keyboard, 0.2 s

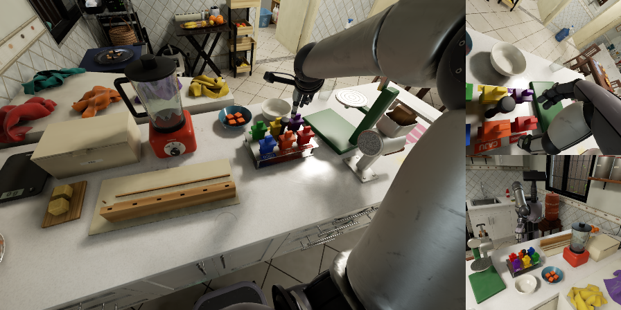R 191 340 460, -1 100 0, 49 0 87, 50, tips 12 8 104, 20 70 105, 6 70 106, -8 34 56. Base. Head -16 50. Camera 562, 0 77 64, 100 0 0

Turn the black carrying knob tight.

esc
